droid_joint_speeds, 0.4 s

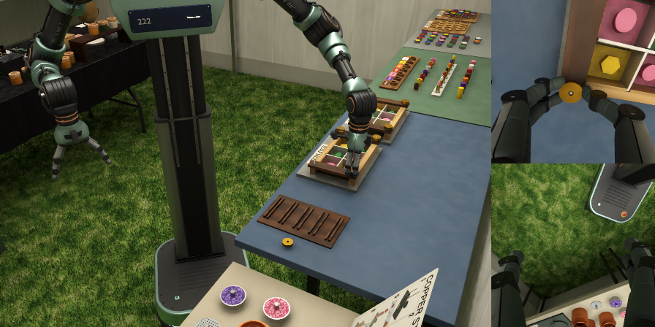R joints -28 33 132 29 -98 -91, 269 -309 192, 0 0 -100, -38 92 0, 126, tips 0 -75 146, 12 74 147, -12 74 147. L joints -21 49 86 50 -66 -37, 300 519 72, 0 0 -100, -84 55 0, 19, tips 0 17 144, 12 -18 145, -12 -20 145. Torso joints 931. Base. Camera 1405 -13 881, -83 13 -55, 18 98 -4

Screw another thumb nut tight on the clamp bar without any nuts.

[0.00, 0.01, 0.00, 0.00, 0.00, 0.00, 0.00, 0.000, 0.000, 0.000, 0.000, 0.000, 0.000, 0.000, 0.000, 0.000, 0.01, 0.00, -0.01, 0.01, 0.00, -2.14, 0.97, 0.000, 0.000, 0.000, 0.000, 0.000, 0.000, 0.000, 0.000, 0.000, 0.000, 0.000, 0.000, 0.000]
